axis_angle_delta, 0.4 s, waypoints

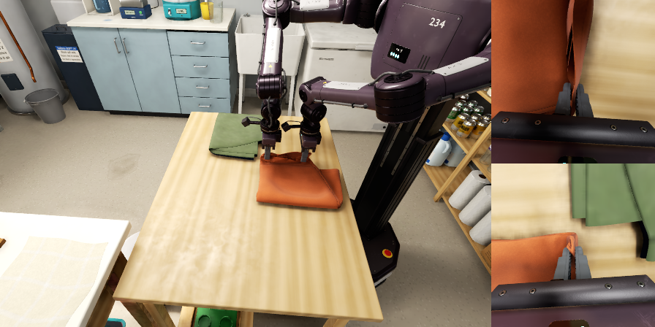R 442 -214 839, 0 0 -100, -55 -84 0, 7. L 326 -134 839, 0 0 -100, -54 -84 0, 7. Base. Camera 895 420 1505, -36 -64 -68, -87 49 1

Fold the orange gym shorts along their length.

right position: -0.2 -0.2 0.0; gripper: 0.5
left position: -0.2 -0.2 0.0; rotation: 0.98 -0.11 0.19 0.1; gripper: 0.5
base: 0.0 0.0 0.0
